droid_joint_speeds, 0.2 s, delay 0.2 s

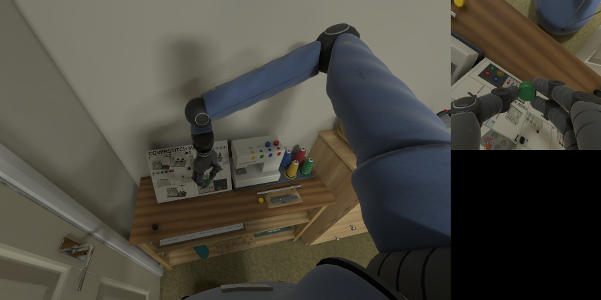R joints 99 25 -113 122 -69 -3 64, 592 -39 225, 1 1 -100, -51 86 0, 16, tips 0 -21 176, 15 19 178, -15 18 178. Torso joints 816. Base. Camera 137 -21 874, 68 -15 -71, -22 -98 0

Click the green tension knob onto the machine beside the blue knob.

[0.21, 0.48, -0.07, 0.03, -0.05, 0.20, -0.99, 0.99, 0.000, 0.000, 0.000, 0.000, 0.000, 0.000, 0.000, 0.000, 0.000, -0.001, 0.000, 0.000, 0.00]
